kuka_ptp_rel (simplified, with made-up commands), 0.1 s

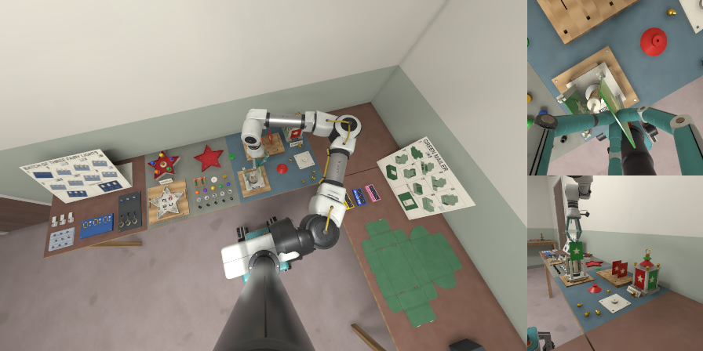R joints 99 40 -97 108 -85 91 38, 436 -107 262, -3 -6 -100, -87 -49 5, 0, tips 0 -4 198, 7 4 199, -4 2 199. Torso joints 422. Base. Camera 38 -23 1141, 35 -10 -93, -28 -96 0

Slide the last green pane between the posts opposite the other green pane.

PTP_REL {A1 -0.16, A2 -0.12, A3 -0.07, A4 -0.20, A5 -0.15, A6 -0.12, A7 -0.08}
GRIP(21.5)
